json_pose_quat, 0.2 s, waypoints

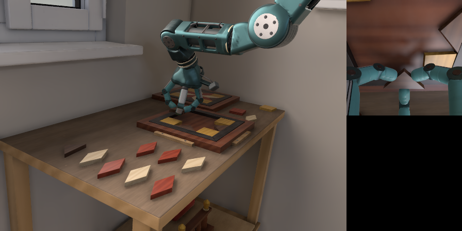R 499 135 31, 15 8 -99, 4 100 9, 27, tips 0 -22 136, 19 11 136, -19 11 136. Base. Camera -275 598 308, 83 -47 -30, -47 -88 8
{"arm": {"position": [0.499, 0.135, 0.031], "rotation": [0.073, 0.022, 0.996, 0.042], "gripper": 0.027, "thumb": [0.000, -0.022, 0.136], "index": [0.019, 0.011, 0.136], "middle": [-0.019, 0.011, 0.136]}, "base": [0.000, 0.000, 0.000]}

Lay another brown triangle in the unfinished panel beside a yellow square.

{"arm": {"position": [0.499, 0.132, 0.026], "rotation": [0.067, 0.000, 0.997, 0.040], "gripper": 0.012, "thumb": [0.000, -0.020, 0.135], "index": [0.017, 0.009, 0.135], "middle": [-0.017, 0.009, 0.135]}}
